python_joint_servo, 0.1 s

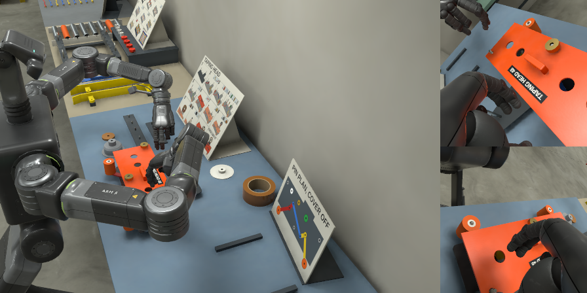R joints 94 43 -91 106 126 -76 -70, 347 -100 182, 1 0 -100, -63 77 -1, 56, tips 15 11 124, 24 82 126, 7 82 126, -10 40 66, -22 39 60. L joints 95 52 -97 98 126 -69 -68, 413 169 160, 0 0 -100, 28 96 0, 44, tips 15 -17 125, 24 -76 126, 6 -76 126, -10 -40 66, -21 -39 60. Torso joints 332. Base. Camera 86 -1166 1063, 32 76 -56, 92 -38 1
right.servo_j([1.635, 0.753, -1.582, 1.853, 2.206, -1.334, -1.228])
right.gripper.move(0.056)
right.move_thumb(0.015, 0.011, 0.124)
right.move_index(0.024, 0.082, 0.126)
right.move_middle(0.007, 0.082, 0.126)
right.move_ring(-0.010, 0.040, 0.066)
right.move_little(-0.022, 0.039, 0.060)
left.servo_j([1.664, 0.903, -1.696, 1.713, 2.202, -1.210, -1.181])
left.gripper.move(0.044)
left.move_thumb(0.015, -0.017, 0.125)
left.move_index(0.024, -0.076, 0.126)
left.move_middle(0.006, -0.076, 0.126)
left.move_ring(-0.010, -0.040, 0.066)
left.move_little(-0.021, -0.039, 0.060)
torso.move(0.332)
base.move(0.000, 0.000, 0.000)

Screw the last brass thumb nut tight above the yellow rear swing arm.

right.servo_j([1.637, 0.741, -1.582, 1.851, 2.205, -1.331, -1.220])
right.move_thumb(0.014, 0.011, 0.124)
right.move_middle(0.006, 0.083, 0.126)
right.move_little(-0.021, 0.039, 0.059)
left.servo_j([1.661, 0.912, -1.695, 1.711, 2.205, -1.214, -1.191])
left.move_index(0.023, -0.076, 0.126)
left.move_middle(0.006, -0.077, 0.126)
base.move(0.026, -0.049, 0.001)
